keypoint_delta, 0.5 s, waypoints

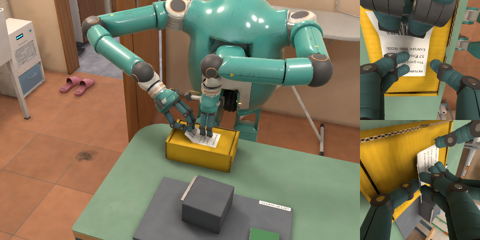R 38 744 970, 65 62 -44, 61 -77 -19, 0, tips 0 -7 145, 12 6 147, -12 6 147. L 106 745 969, 2 100 5, 30 -5 95, 31, tips 0 25 146, 12 -24 147, -12 -24 147. Base. Camera 844, 1 59 81, 100 -1 0

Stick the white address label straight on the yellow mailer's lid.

R500500500t500505498i500496498m500496498 L500512500501499504498500496t500500500i500500500m500500500 B500500500
